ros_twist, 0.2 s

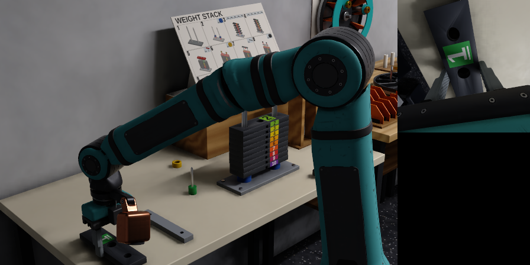R 567 253 21, 0 0 -100, 8 -100 0, 56. Camera -451 761 719, 74 -57 -35, -61 -79 -3

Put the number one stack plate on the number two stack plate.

twist: {linear: {x: 0.023, y: -0.117, z: 0.179}, angular: {x: 0.01, y: -0.10, z: -0.40}}
gripper: {position: 0.046}
